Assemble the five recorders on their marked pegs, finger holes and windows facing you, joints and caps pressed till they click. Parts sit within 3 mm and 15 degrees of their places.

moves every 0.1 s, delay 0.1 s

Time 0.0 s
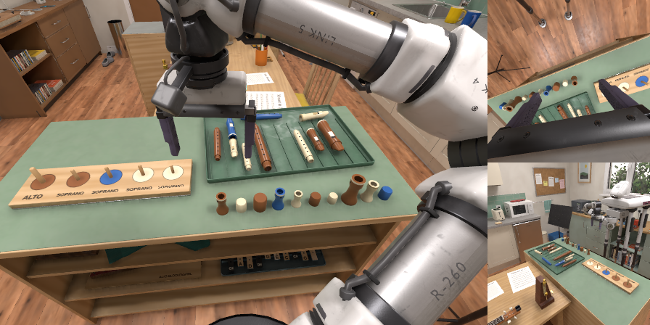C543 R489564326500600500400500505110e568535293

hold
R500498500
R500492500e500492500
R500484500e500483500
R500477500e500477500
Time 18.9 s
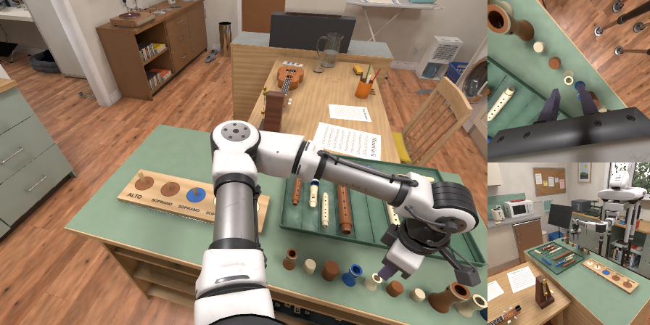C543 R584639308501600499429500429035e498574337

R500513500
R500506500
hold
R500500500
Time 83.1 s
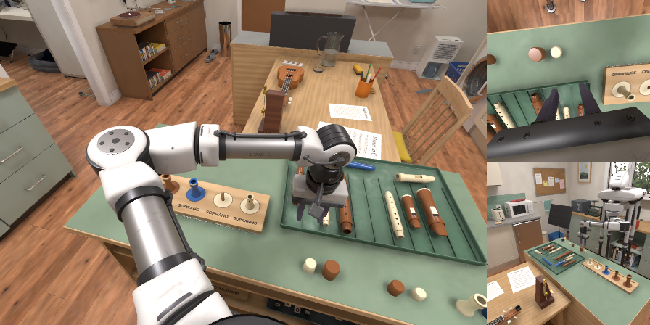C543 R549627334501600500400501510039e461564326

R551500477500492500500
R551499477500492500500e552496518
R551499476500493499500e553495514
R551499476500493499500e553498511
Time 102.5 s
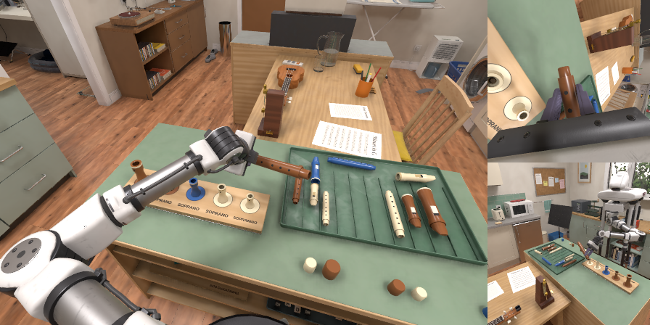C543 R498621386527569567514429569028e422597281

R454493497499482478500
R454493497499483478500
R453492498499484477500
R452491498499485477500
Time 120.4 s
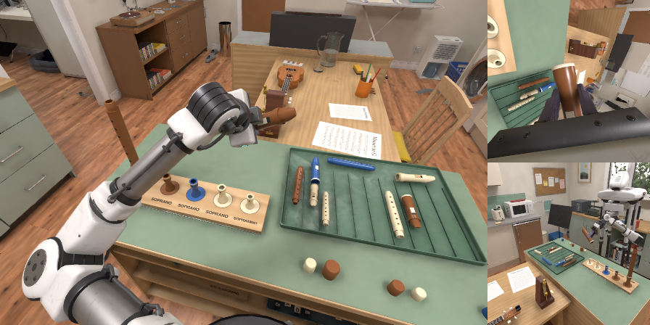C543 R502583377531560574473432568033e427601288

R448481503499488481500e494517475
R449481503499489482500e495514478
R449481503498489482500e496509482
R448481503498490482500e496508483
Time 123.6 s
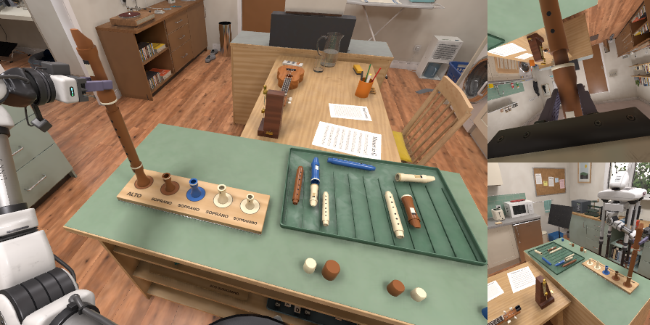C543 R414565391539533586409501541033e423603278

R500504500
hold
hold
hold
R500503500
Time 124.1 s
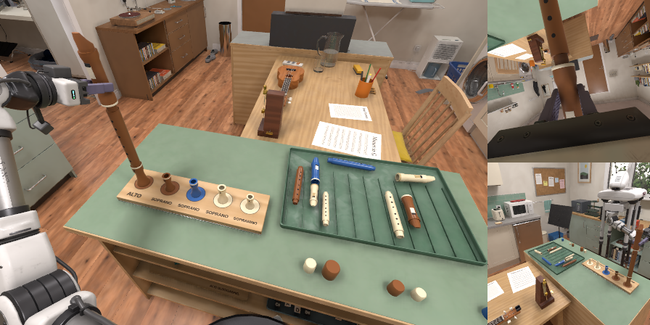C543 R414566391539533586409500541033e423604278

R500507500
R500509499
R500510500
R500510501
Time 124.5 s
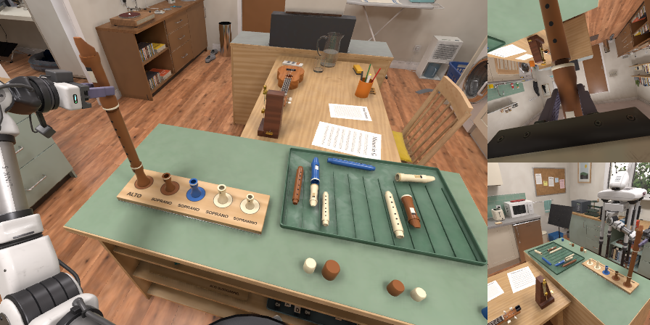C543 R414569390539532586409500541033e423607277

R500510501
R500511502498500500500
R501510502497500501500
hold
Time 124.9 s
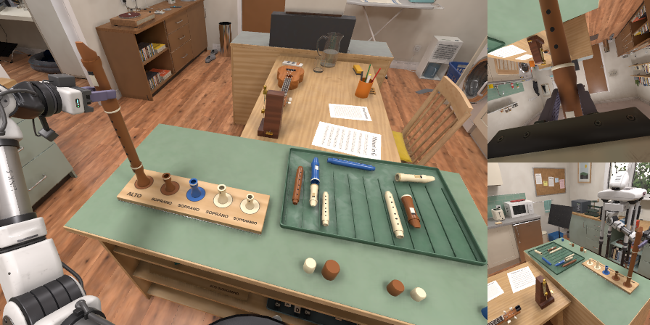C543 R415571391539533586409500541033e424608278

R500508502
hold
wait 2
R499504502499500500500
R499501501500500500515
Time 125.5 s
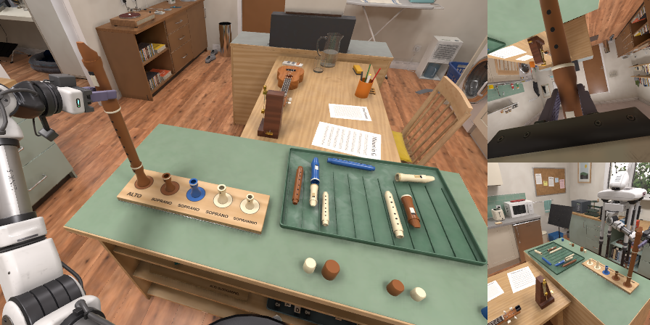C543 R414571391539533586409500541033e424608278

R499500501
hold
hold
hold
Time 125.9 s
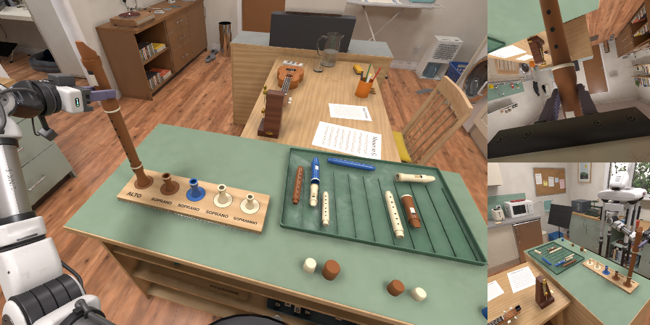C543 R414570390539533586409501541033e424607277

hold
hold
hold
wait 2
R497498494
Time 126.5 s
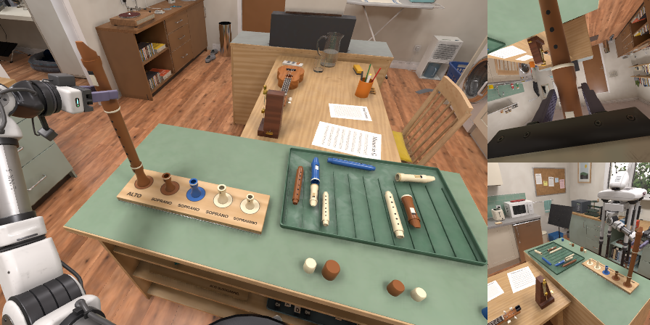C543 R414570391539533586409500541048e424607277

R494495486
R490492478e494498485
R487490474500500499487
R487489474
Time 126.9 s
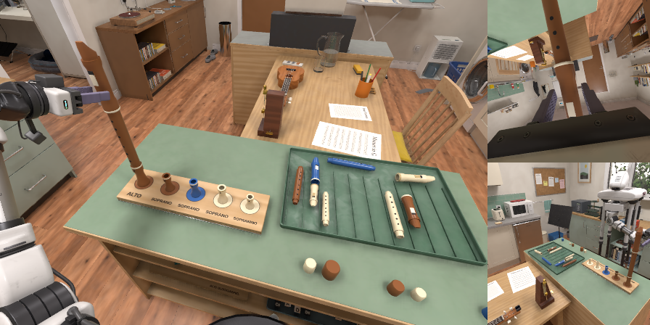C543 R410567381539533586409501541048e422607272

R490491477500500500500
R493494484
R495496490
R498498495
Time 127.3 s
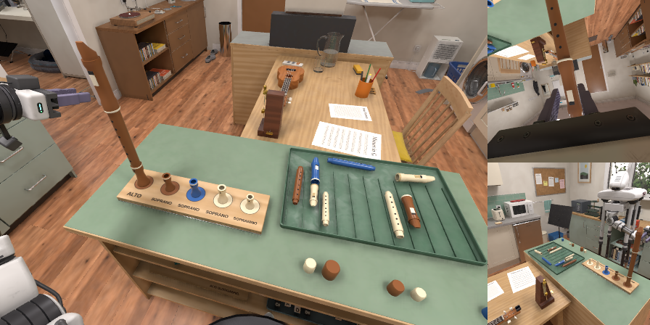C543 R407564375539533586409501541035e421606269

hold
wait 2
B500499501
B500495505
R500500500 B499489510
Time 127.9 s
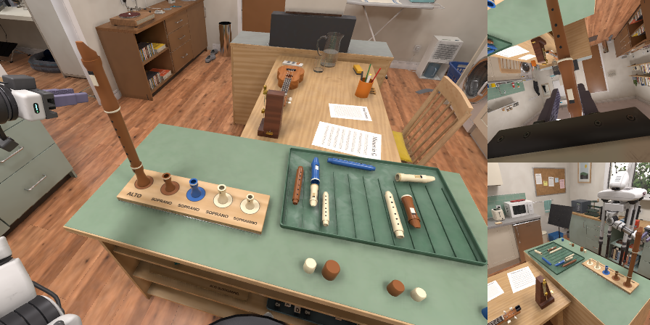C543 R407564374539533586409501541035e421606268

B499483516
B499478521
B499474526
B499469530
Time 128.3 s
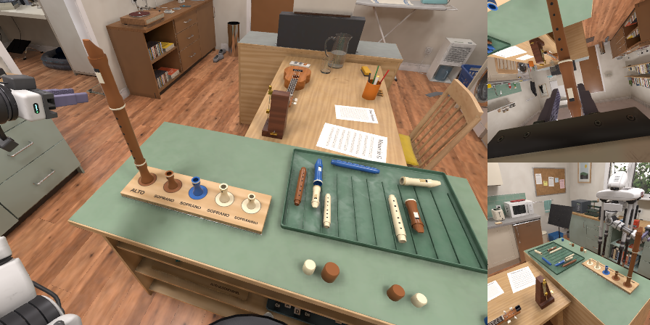C543 R407564374539533586409501541035e421606267

B500465534
B500462537
B499460540
B499458542
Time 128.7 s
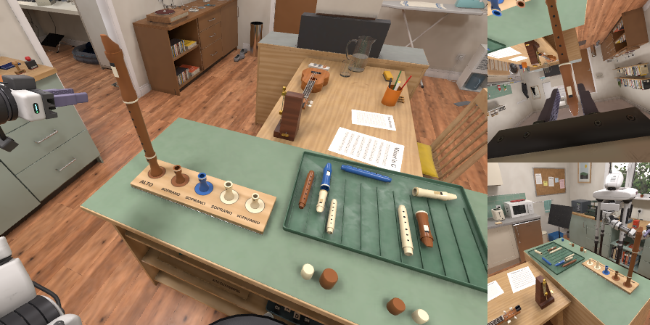C543 R407564374539533586409501541035e421606267

B500457542
B500457542
B499458541
B499459540
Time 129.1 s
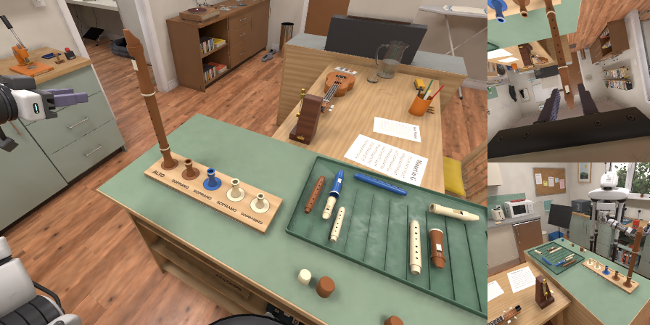C543 R407564374539533586409501541035e421606267

B500461538
B500464536
B499468532
B499472528
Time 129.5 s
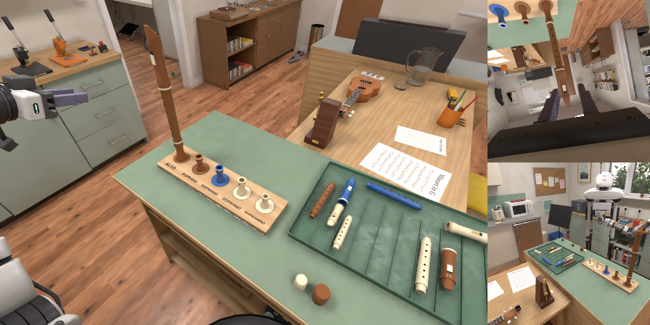C543 R407564374539533586409501541035e421606267

B499476523
B500481519
B500487513
B500493508
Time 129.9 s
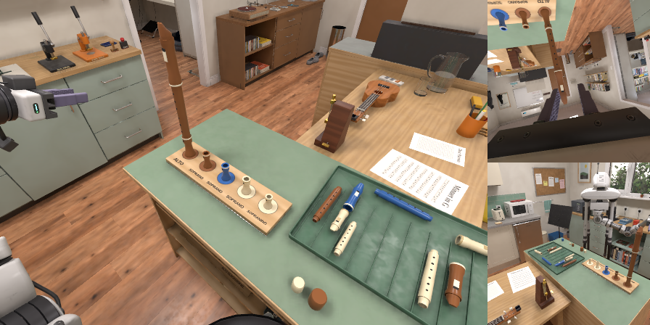C543 R407564374539533586409500541035e420606268

hold
hold
hold
hold
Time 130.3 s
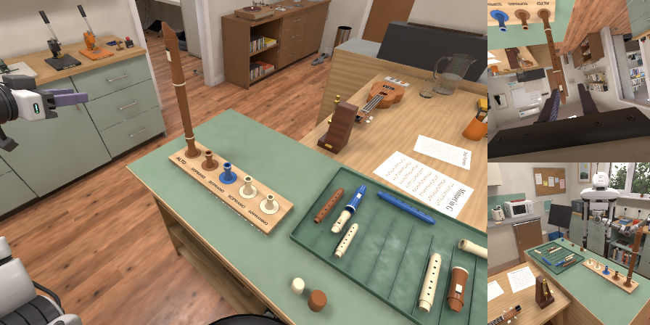C543 R407564374539533586409501541035e421606268

hold
R501500501
R507502504499501500500
R519507512496504499500
R534513521492506499500
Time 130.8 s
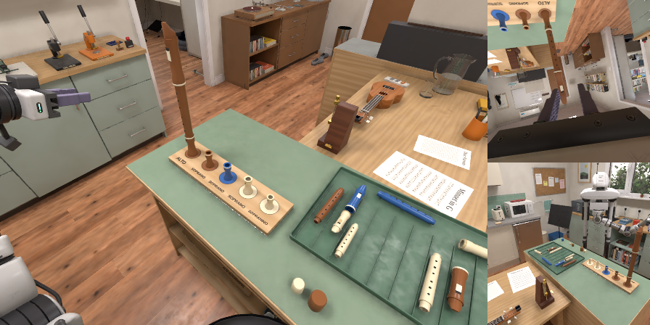C543 R411565377541535584410502543035e421606270

R551518530489509499500e505492523
R567524534486511499500e508492528
R581530535483513499500e512491535
R594536532480514500500e516489541
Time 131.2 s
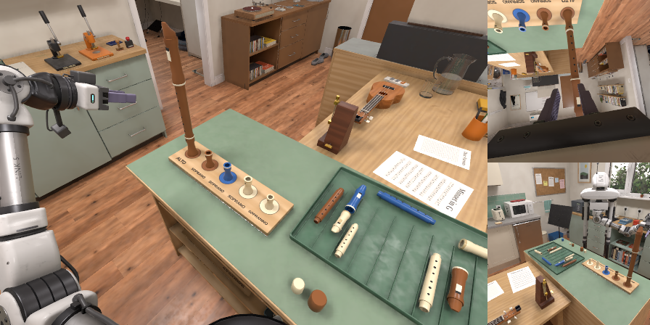C543 R438575391554549568418514555035e424603283

R605541526477514503500e521488545
R612545517475514505500e526487547
R614549506474514508500e531486548
R613552495474513512500e536485547
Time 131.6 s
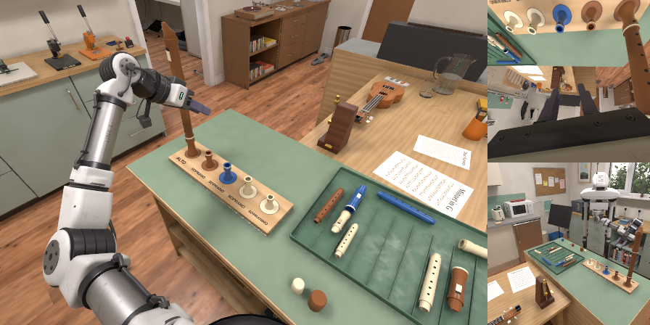C543 R484594399561572534429531563035e435598302

R608553484475512515500e542485547
R600552473477511518500e546485544
R590551465479509520500e548485539
R578548460482508522500e550487534
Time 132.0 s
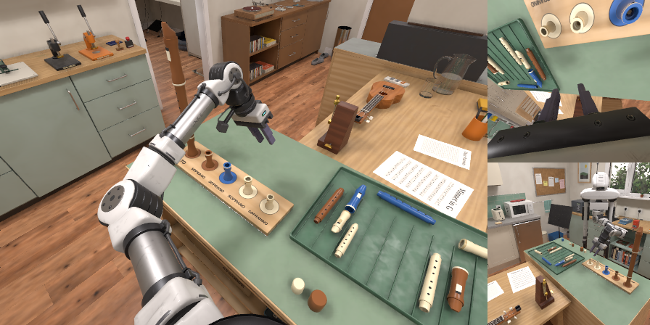C543 R532620387539592492430535562035e454591321

R565544458485506523500e550487529
R553539458489505523500e550486525
R542534461492504522500e548488520
R533528464495504521500e544489515
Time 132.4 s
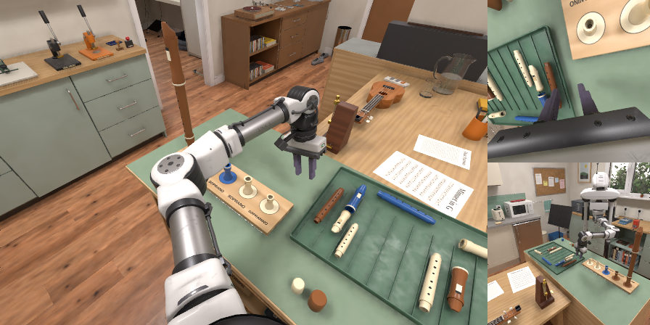C543 R552634372509597477426522563035e475586332

R525523469497503519500e539490511
R518518475499502516500e534492508
R512513480500502513500e527496505
R509509486501501509500e519496503
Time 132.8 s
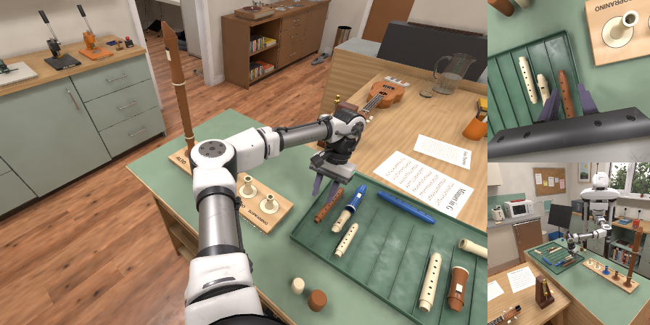C543 R561643361484595474424505565035e489583336

R505506491501501506500e513497502
Re506499501
hold
R500500500
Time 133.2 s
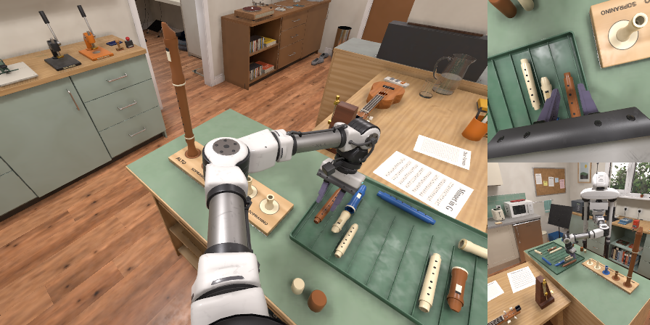C543 R562645358479594475425500566035e493582337

hold
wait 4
R500505500
R501511500499500500500
R501516500
